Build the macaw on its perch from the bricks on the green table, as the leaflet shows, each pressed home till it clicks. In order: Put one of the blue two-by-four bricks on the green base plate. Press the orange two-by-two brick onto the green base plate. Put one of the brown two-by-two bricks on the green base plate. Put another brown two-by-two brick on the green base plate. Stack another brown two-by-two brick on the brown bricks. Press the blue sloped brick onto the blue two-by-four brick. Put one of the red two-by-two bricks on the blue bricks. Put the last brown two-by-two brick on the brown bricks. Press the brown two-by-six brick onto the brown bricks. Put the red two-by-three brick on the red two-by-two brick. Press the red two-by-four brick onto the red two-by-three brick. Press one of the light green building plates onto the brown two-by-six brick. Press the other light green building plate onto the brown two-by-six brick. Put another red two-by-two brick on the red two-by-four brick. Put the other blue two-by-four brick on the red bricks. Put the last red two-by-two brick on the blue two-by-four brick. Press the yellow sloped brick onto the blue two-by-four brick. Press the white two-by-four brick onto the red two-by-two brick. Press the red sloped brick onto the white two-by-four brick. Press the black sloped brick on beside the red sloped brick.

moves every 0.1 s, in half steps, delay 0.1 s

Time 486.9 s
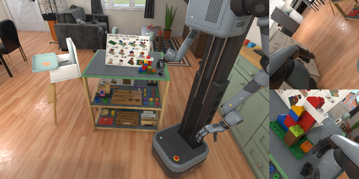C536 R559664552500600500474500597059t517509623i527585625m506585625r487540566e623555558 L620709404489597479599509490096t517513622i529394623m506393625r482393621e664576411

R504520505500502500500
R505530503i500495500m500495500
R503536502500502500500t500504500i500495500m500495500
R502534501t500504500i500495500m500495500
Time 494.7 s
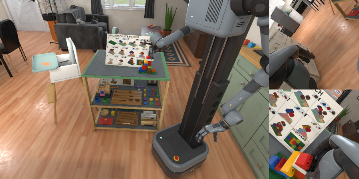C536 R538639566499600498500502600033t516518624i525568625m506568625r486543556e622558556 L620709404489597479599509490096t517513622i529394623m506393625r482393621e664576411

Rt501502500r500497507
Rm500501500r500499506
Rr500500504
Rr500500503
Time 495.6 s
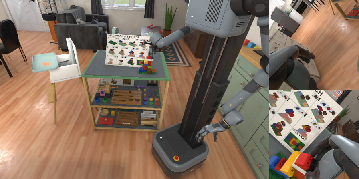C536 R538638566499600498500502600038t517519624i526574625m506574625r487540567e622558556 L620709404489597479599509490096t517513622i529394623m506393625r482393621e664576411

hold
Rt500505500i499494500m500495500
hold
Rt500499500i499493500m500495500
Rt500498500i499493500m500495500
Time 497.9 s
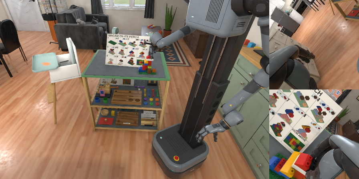C536 R538639566498600499500501600025t516522623i525563625m506564624r487541558e622558555 L620709403489597479599509490096t517513622i529394623m506393625r482393621e663576411

R500500500
hold
R501500498
hold
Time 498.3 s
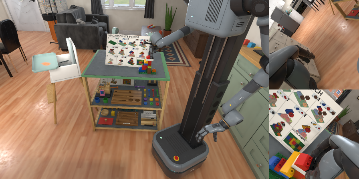C536 R538638566499600498500502600025t517521623i525563625m506563624r487542557e622558555 L620709404489597479599509490096t517513622i529394623m506393625r482393621e664576411

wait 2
Rt501517496i499490497m500492497
Rt501500500i500499500m500499500
Rt500499500i500501500m500501500
Rt500499500i500502500m500502500
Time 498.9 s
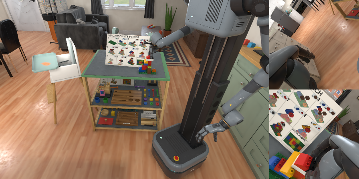C536 R538638566499600498500502600027t517520624i525563625m506564625r487542557e622558555 L620708404489597479599509490096t517513622i529394623m506393625r482393621e664576411

Rt500499500i500502500m500502500
Rt500498500i500502500m500502500
Rt500494500i501511499m500509500r500499504
Rt500498500i501510499r500499505
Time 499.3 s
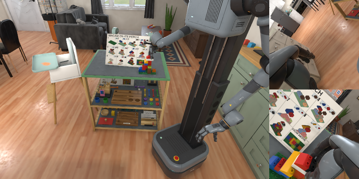C536 R538638566499600498500502600033t517518624i525567626m506567625r487542557e622558555 L620709404489597479599509490096t517513622i529394623m506393625r482393621e664576411

Rt500501500i501506499r500500506
Rt500503500m500501500r500500506
R500494500t500503500i500499500r500499505
R500484500
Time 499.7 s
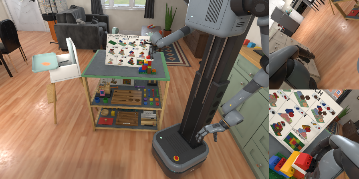C536 R538638566499600498500502600041t517518624i526575625m506575625r487541564e622558555 L620709404489597479599509490096t517513622i529394623m506393625r482393621e664576411

R499466497e506488509
R498442492e510482511
R494428475e507490504
R491428450e498506496
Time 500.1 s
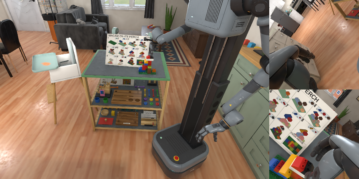C536 R537629564499600498500502600039t517519624i526575625m506574625r487540566e623556556 L620708404489597479599509490096t517513622i529394623m506393625r482393621e664576411

R486440428501500498500e485524490
R483460414e471538486
R484478417501500498500
R487488430501500498500
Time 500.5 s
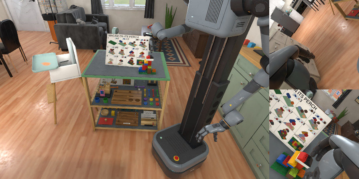C536 R535618549499600499500501600039t517519624i526575625m506574625r487540566e621559555 L620709404489597479599509490096t517513622i529394623m506393625r482393621e664576411

R490492449e482536465
R494496468e493528462
R497500482e499516476
hold
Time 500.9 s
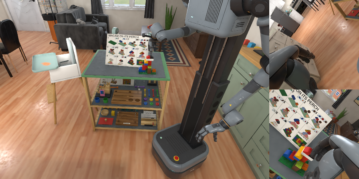C536 R533616539499600500500500600039t517519624i526575625m506574625r487540566e617567548 L620709404489597479599509490096t517513622i529394623m506393625r482393621e664576411

R499500497
R500500500
hold
Rt500495500i501505500m500506500
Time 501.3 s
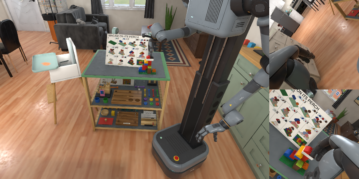C536 R533616539500600500500500600039t517519624i526575625m506574625r487540566e617568547 L620709404489597479599509490096t517513622i529394623m506393625r482393621e664576411

Rt500489500i501511500m500511500
Rt500484500i501515500m500516500
Rt500482500i502517500m500517500
Rt500485500i502517500m500517499
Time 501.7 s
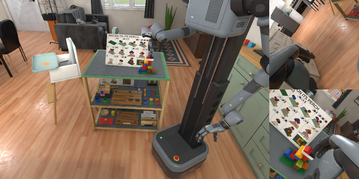C536 R533616539499600500500500600065t517506624i527588625m506588625r487540566e617568547 L620709404489597479599509490096t517513622i529394623m506393625r482393621e664576411

Rt500484498i501512500m500516500
Ri501506499m500511500
Ri500504499
hold
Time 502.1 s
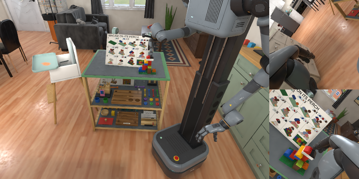C536 R533616539500600500500500600096t517488622i529602625m506607625r487540566e617568547 L620709404489597479599509490096t517513622i529394623m506393625r482393621e664576411

hold
hold
hold
hold
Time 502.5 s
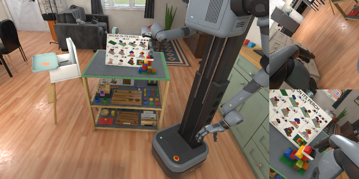C536 R533616539500600500500500600096t517487622i529606624m506607625r487540566e617568547 L620709404489597479599509490096t517513622i529394623m506393625r482393621e664576411

hold
hold
hold
hold
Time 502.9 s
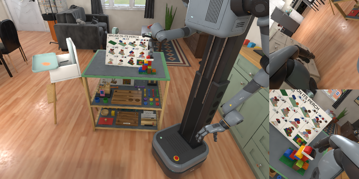C536 R533616539500600500500500600096t517487622i529606623m506607625r487540566e617568547 L620709404489597479599509490096t517513622i529394623m506393625r482393621e664576411

hold
hold
hold
hold
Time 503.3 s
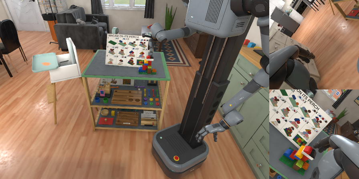C536 R533616539500600500500500600096t517487622i529606623m506607625r487540566e617568547 L620709404489597479599509490096t517513622i529394623m506393625r482393621e664576411

done
